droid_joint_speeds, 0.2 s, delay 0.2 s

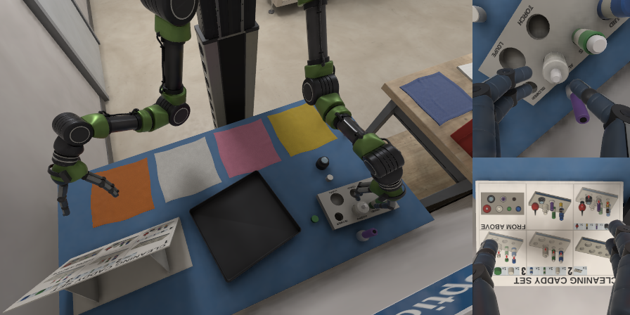R joints 64 12 117 9 -76 -145, 389 -656 1057, 55 0 -83, -8 100 -5, 126, tips 0 -75 146, 12 74 147, -12 74 147. L joints -5 31 75 -24 -73 -142, 706 209 947, 1 -1 -100, 85 53 0, 44, tips 0 31 145, 12 -30 146, -12 -30 147. Torso joints 675. Base. Camera 765 -294 1738, -44 15 -88, 37 93 -3

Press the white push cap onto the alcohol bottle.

[0.00, 0.00, 0.00, 0.00, 0.00, 0.00, 0.00, 0.000, 0.000, 0.000, 0.000, 0.000, 0.000, 0.000, 0.000, 0.000, -0.10, -0.28, 0.37, -0.29, -0.41, 0.53, 0.69, 0.000, -0.006, 0.004, 0.000, 0.005, 0.002, 0.000, 0.000, 0.000, 0.000, 0.000, 0.000, 0.00]
